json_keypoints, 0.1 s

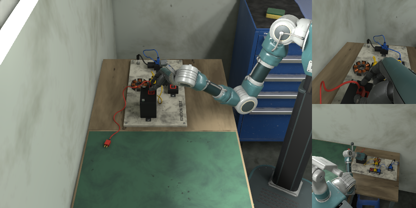R 321 -606 134, 30 -59 -75, -87 -49 4, 13, tips 16 28 124, 15 66 125, 7 45 64, -10 41 57, -22 41 51. Base. Camera 1387 66 1096, -65 -40 -65, -52 86 -1
{"arm": {"points": [285.2, -534.6, 223.2, 335.6, -597.6, 132.9, 307.1, -613.8, 134.2], "thumb": [16.4, 27.6, 124.0], "index": [15.2, 65.7, 125.4], "middle": [6.8, 45.1, 63.6], "ring": [-9.8, 41.5, 56.9], "little": [-21.8, 41.0, 51.5]}, "base": [0.0, 0.0, 0.000]}

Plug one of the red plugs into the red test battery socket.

{"arm": {"points": [296.2, -545.3, 240.6, 335.5, -600.0, 140.0, 307.2, -615.2, 142.4], "thumb": [15.7, 27.8, 124.0], "index": [14.8, 65.6, 125.7], "middle": [6.8, 43.0, 69.7], "ring": [-9.9, 41.5, 61.5], "little": [-21.7, 40.0, 55.5]}, "base": [0.0, 0.1, 0.000]}
